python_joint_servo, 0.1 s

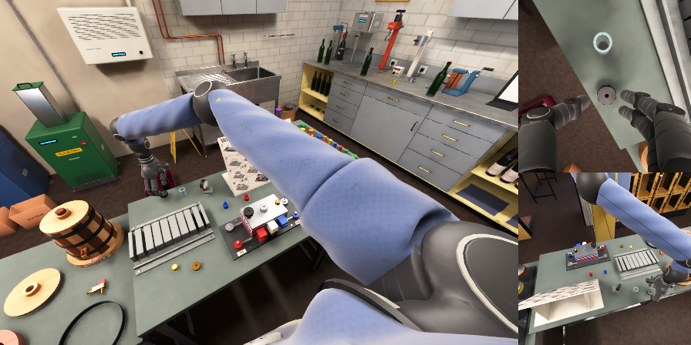R joints 93 -1 -120 52 -67 20 -3, 958 64 66, 0 0 -100, -86 50 0, 50, tips 0 -37 177, 15 36 178, -15 36 178. Torso joints 792. Base. Camera 132 -44 774, 64 -37 -67, -49 -87 0
arm.servo_j([1.619, -0.019, -2.098, 0.908, -1.166, 0.349, -0.056])
arm.gripper.move(0.050)
arm.move_thumb(0.000, -0.037, 0.177)
arm.move_index(0.015, 0.036, 0.178)
arm.move_middle(-0.015, 0.036, 0.178)
torso.move(0.792)
base.move(0.000, 0.000, 0.000)

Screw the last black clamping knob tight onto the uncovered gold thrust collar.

arm.servo_j([1.615, -0.019, -2.099, 0.907, -1.163, 0.346, -0.056])
arm.gripper.move(0.051)
arm.move_thumb(0.000, -0.037, 0.176)
arm.move_index(0.015, 0.035, 0.178)
